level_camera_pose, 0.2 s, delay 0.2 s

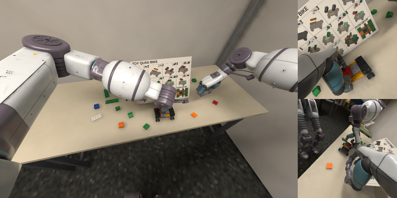R 347 478 429, 0 100 1, -99 0 -16, 0, tips 23 51 131, 31 64 133, 9 55 83. L 79 556 350, 1 98 -17, 11 -17 -98, 14, tips 25 -34 134, 26 -80 136, 9 -56 79. Base. Head 6 51. Camera 606, 0 77 63, 100 0 0
R587619357500600501401500484000t500500500i500500500m500500500 L520639337501598483511483402014t500500500i500500500m500500500 B500500500 E500500

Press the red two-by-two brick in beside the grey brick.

Rt500497502i498503502m500500494 L520641337501598482511482402000t501487495i502514493
